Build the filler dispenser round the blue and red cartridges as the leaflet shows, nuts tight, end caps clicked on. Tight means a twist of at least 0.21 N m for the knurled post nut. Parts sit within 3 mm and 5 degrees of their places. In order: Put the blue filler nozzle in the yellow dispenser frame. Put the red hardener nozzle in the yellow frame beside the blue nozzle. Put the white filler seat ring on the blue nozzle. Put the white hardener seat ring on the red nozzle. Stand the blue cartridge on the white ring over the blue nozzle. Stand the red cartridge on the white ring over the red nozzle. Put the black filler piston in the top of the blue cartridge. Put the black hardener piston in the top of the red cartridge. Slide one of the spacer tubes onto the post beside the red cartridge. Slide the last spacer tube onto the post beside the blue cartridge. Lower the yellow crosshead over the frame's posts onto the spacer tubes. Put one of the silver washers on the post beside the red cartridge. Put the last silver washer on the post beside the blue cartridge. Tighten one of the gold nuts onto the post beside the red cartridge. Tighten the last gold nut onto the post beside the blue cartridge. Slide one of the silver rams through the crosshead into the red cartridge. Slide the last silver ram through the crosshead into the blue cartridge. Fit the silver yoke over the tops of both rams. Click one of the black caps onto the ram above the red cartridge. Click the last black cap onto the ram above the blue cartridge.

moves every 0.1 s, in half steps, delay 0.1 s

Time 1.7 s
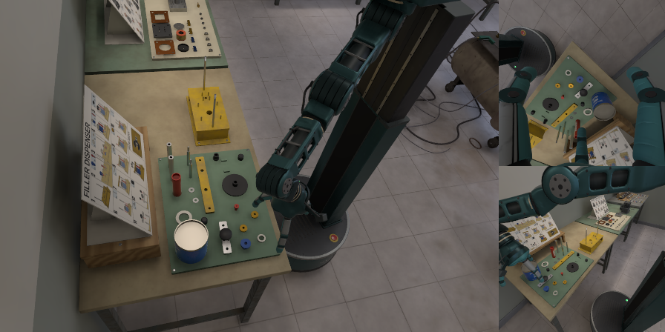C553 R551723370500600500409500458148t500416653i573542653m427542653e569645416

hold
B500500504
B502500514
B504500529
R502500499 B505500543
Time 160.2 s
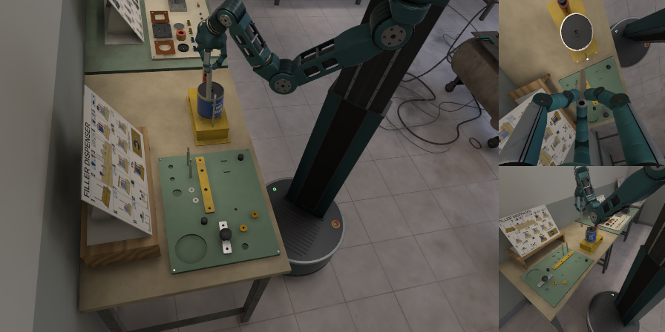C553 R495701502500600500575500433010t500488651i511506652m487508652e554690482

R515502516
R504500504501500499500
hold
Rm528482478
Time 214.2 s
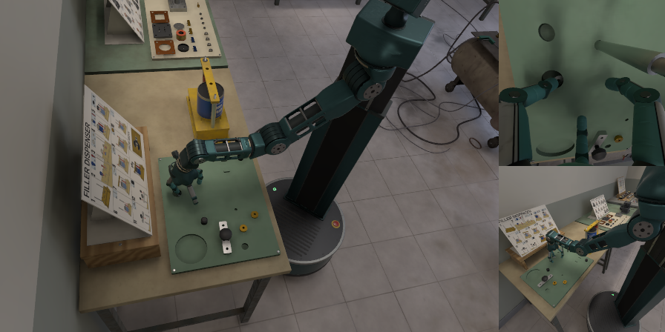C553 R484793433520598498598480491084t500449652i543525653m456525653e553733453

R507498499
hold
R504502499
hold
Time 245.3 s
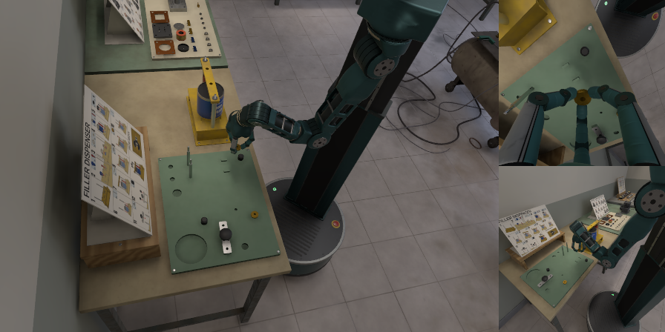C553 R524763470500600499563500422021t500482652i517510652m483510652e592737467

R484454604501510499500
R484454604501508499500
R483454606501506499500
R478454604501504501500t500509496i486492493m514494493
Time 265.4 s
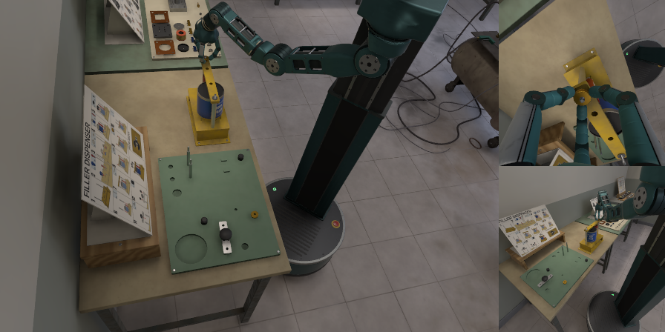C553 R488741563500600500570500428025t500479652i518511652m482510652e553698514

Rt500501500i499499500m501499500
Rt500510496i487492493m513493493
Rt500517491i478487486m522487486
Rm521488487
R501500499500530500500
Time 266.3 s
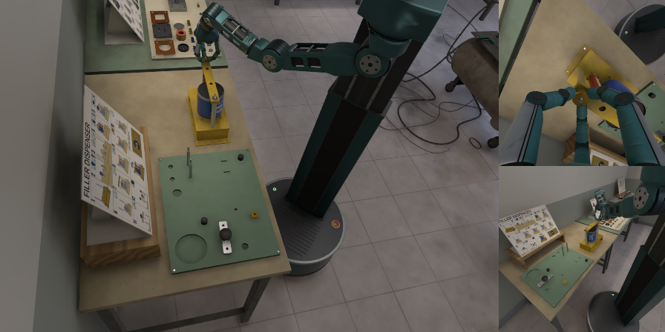C553 R488741563500600499527499404020t500480652i515509651m485509651e550694513

R500498503503548500500t500524487m526485481
Rm526485482
Rm525485482
hold
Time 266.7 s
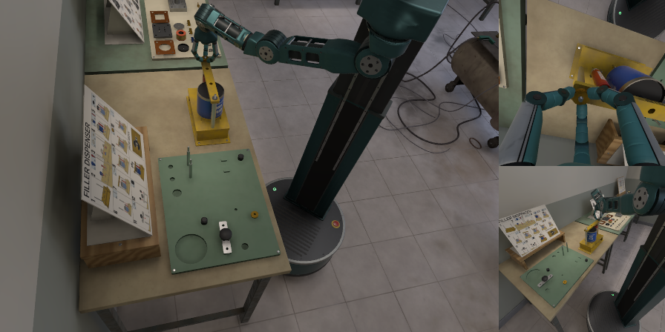C553 R487741563500600500499500400020t500480652i515509651m485508651e545685512

Rt500514494i485491492m515491492
Rt500501499i498499499m502499499
Rt500499500i501500500m499500500
Rt500499500i501500500m499501500
Rt500498500i501501500m499500500
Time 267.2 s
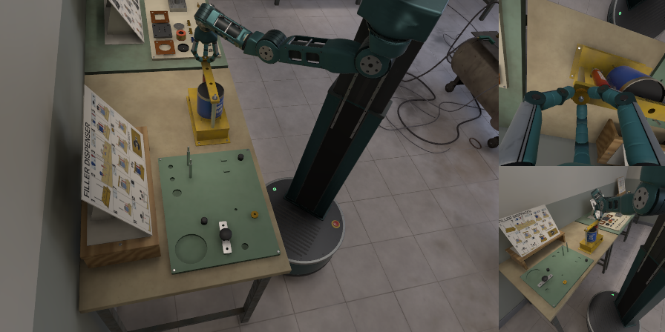C553 R488741563500600500498500400024t500478652i517510652m483510652e545685512

Rt500497500i501501499m499501499
Rt500494500i506503500m494503499
Rt500496500i506504500m493504500
Ri505503501
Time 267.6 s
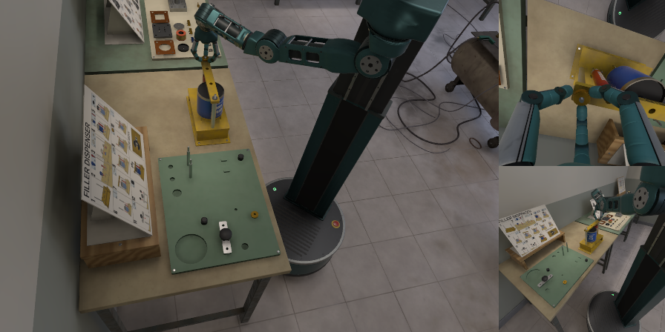C553 R488741563500600500498500400032t500473652i520512652m480512651e545684513

Rt500499500
R500490497
R501474496
R511466489
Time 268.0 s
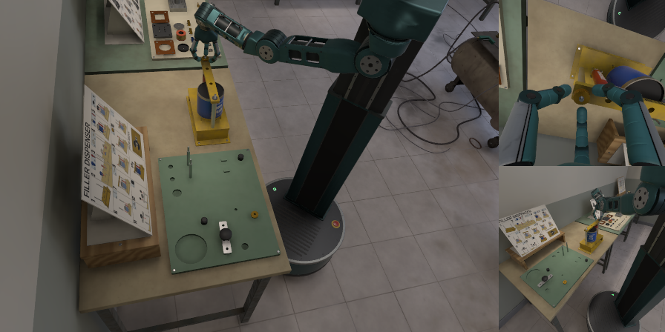C553 R488740563500600500498500400039t500472652i524514652m475514652e545684513

R530476474
R550492454499498499500
R563504436499494499500
R571508423500490500500
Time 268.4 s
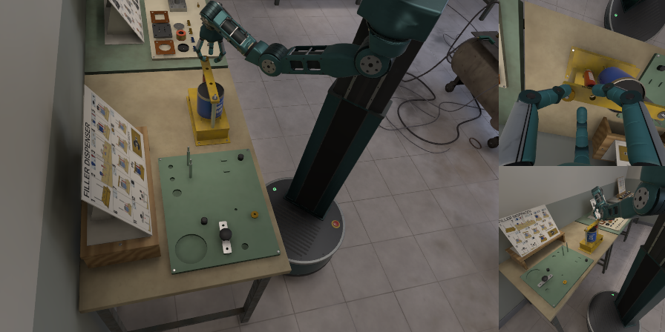C553 R494736557499600500498500400040t500472652i524514652m475514652e549695509

R572512413499484499500
R569516408499480499500
R564524405500478497500
R557530403500474497500
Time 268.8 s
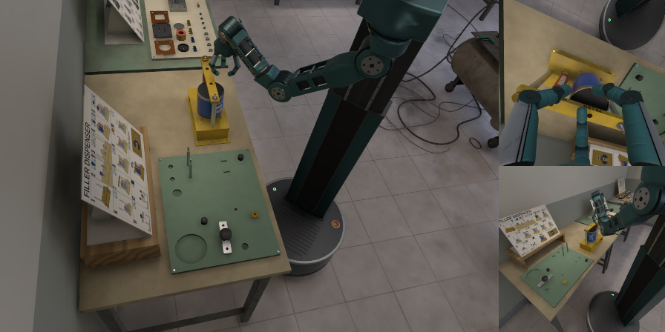C553 R509738539499600501510501400040t500472652i524514652m475514652e559715499

R551534400497472497500
R547536399497472497500
R543538397499470499500
R538540396499470499500
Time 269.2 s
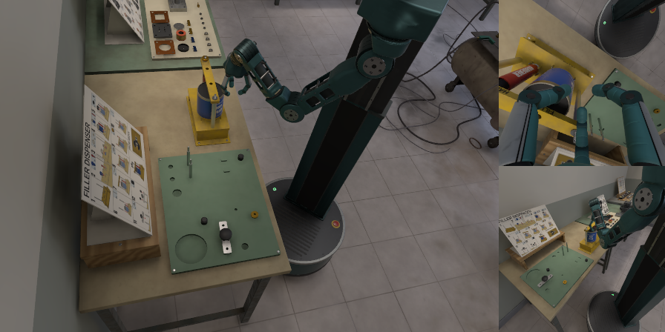C553 R519745519499600501529501404040t500472652i524514652m475514652e571727487

R533540396499470499500
R530540396499472499500
R527540396499474499500
R524540396499476499500
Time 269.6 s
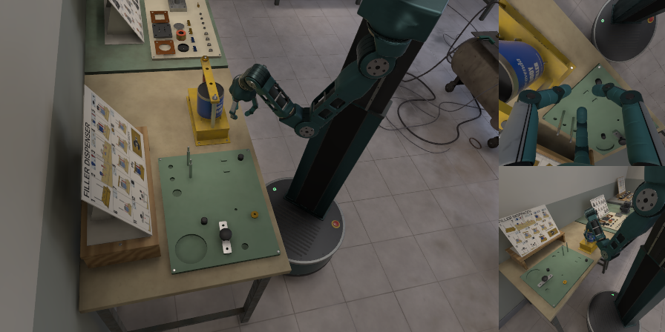C553 R526753497500600501548501412040t500472652i524514652m475514652e585735477

R523538394499478501500
R522538393499480501500
R522538393499484499500
R520540394499488499500
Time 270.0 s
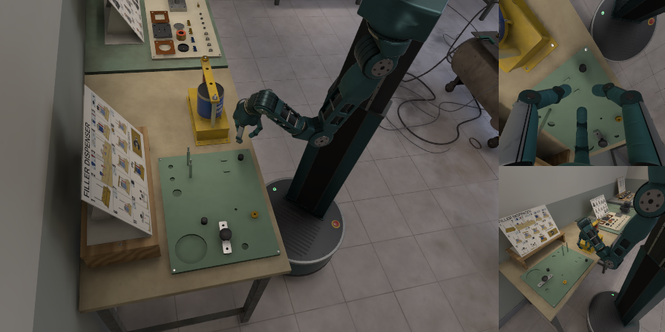C553 R530761476499600501561501420040t500472652i524514652m475514652e595738470

R519540393497490500500
R519540393
R520538394499496499500
R522538396
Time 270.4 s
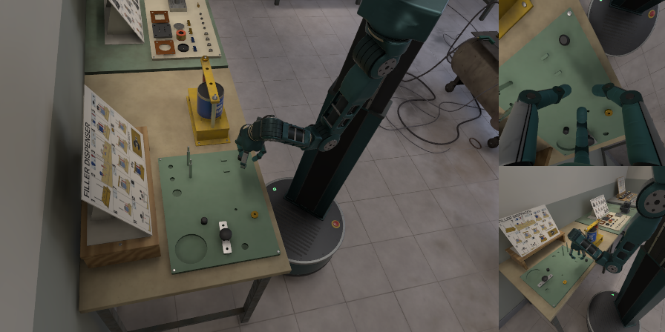C553 R534769454500600501565501424040t500472652i524514652m475514652e600739466

R523538394
R524538396
R527538396
R529538400
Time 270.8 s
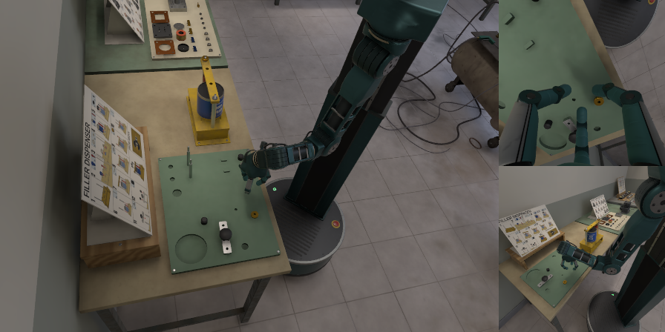C553 R539777432500600501566501425040t500472652i524514652m475514652e599738460

R527536413499496501500
R522536431497494500500
R513538459
R506534483
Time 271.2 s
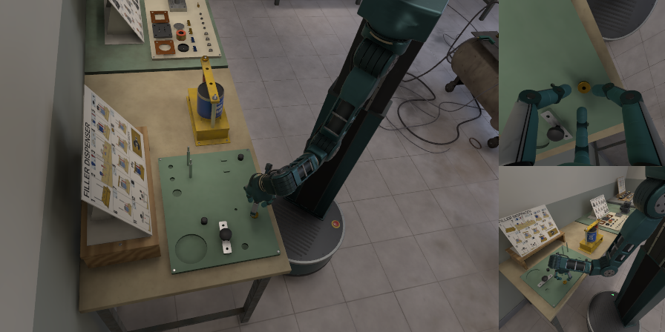C553 R544785415500600500568500426040t500472652i524514652m475514652e598737453

R501520496
hold
R500500500
hold
R499504501t500501500i499500500m502499500
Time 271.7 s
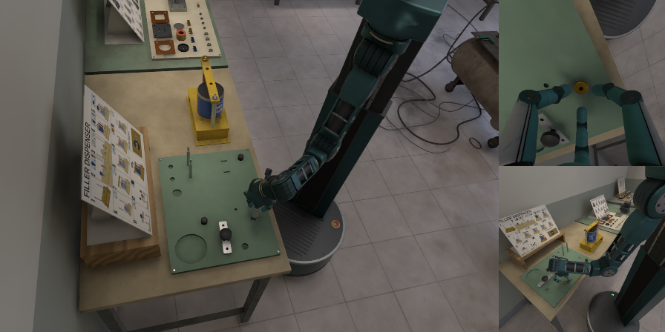C553 R545788414500600500568500426040t500472652i524514652m475514652e598737452

R499516501t500503499i496498499m503498499
R499528501t500500501i500500501m499500500
R499532501t500501500i498499500m501499500
R499528501t500499501i501501501m500500501
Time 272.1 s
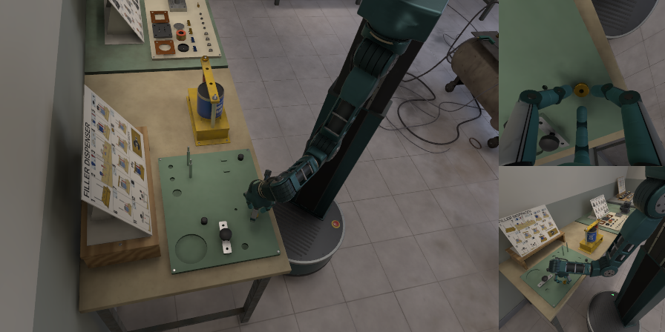C553 R545791415500600500568500426036t500473652i522513652m477513652e598737453

R500522500t500501500i501500500
R500514500
R500506500
R500502500
